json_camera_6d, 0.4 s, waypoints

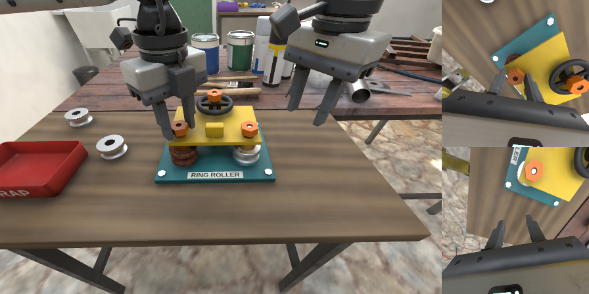R 148 -63 312, 0 73 68, -56 -57 61, 44. L -77 -38 331, 0 73 68, 70 -49 52, 39. Base. Head 0 43. Camera 1101, 0 -73 -68
{"right": {"position": [0.148, -0.063, 0.312], "rotation": [-0.829, 0.384, -0.407, -0.560, -0.566, 0.605], "gripper": 0.044}, "left": {"position": [-0.077, -0.038, 0.331], "rotation": [-0.713, -0.479, 0.511, 0.701, -0.487, 0.521], "gripper": 0.039}, "base": [0.000, 0.000, 0.000], "head": [-0.001, 0.752]}

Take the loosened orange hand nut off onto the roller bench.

{"right": {"position": [0.148, -0.063, 0.312], "rotation": [-0.829, 0.383, -0.407, -0.559, -0.566, 0.605], "gripper": 0.044}, "left": {"position": [-0.077, -0.038, 0.331], "rotation": [-0.713, -0.479, 0.512, 0.701, -0.487, 0.521], "gripper": 0.000}, "base": [0.000, 0.000, 0.000], "head": [-0.001, 0.751]}
